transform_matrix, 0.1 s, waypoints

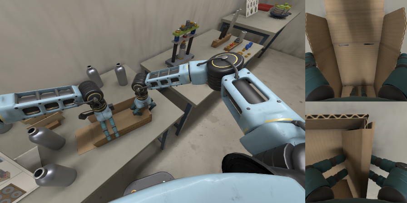R 487 -75 16, -1 0 -100, 21 -98 0, 37, tips 19 -28 114, 19 25 113, -19 25 113, -19 -26 113. L 446 111 56, 0 0 -100, 99 16 -1, 112, tips 19 94 113, 19 -93 114, -19 -95 113, -19 95 112. Base. Camera 126 -21 574, 59 -18 -79, -28 -96 0
right matrix: 0.979 0.206 -0.006 0.487 0.206 -0.979 -0.002 -0.075 -0.006 0.001 -1.000 0.016; gripper: 0.037; thumb: 0.019 -0.028 0.114; index: 0.019 0.025 0.113; middle: -0.019 0.025 0.113; ring: -0.019 -0.026 0.113
left matrix: -0.157 0.988 -0.005 0.446 0.988 0.157 -0.002 0.111 -0.001 -0.005 -1.000 0.056; gripper: 0.112; thumb: 0.019 0.094 0.113; index: 0.019 -0.093 0.114; middle: -0.019 -0.095 0.113; ring: -0.019 0.095 0.112
base: 0.000 0.000 0.000

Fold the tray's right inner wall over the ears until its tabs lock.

right matrix: 0.978 0.207 -0.004 0.488 0.207 -0.978 -0.002 -0.079 -0.005 0.001 -1.000 0.012; gripper: 0.034; thumb: 0.019 -0.027 0.113; index: 0.019 0.023 0.112; ring: -0.019 -0.024 0.112
left matrix: -0.155 0.988 -0.018 0.446 0.988 0.155 -0.003 0.111 0.000 -0.019 -1.000 0.055; thumb: 0.019 0.096 0.111; index: 0.019 -0.095 0.111; middle: -0.019 -0.096 0.112; ring: -0.019 0.094 0.112
